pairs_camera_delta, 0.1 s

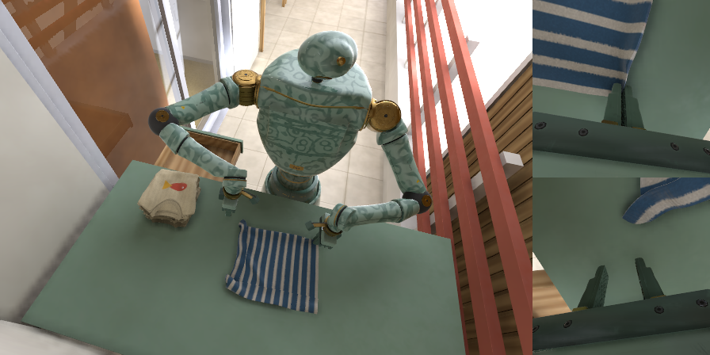R -141 118 1087, -19 56 81, -13 80 -58, 40. L 190 238 1064, -26 53 80, 16 -80 58, 3. Base. Camera 1811, 5 -57 -82

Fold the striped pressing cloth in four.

R: position x=+4 y=+2 z=-2 rotation rx=+0.5 ry=-3.4 rz=-6.1 grip=-7 | L: position x=+0 y=+1 z=+3 rotation rx=+0.3 ry=+0.0 rz=+0.0 grip=+1 | base forward=+0 left=+0 turn_left=+0.0
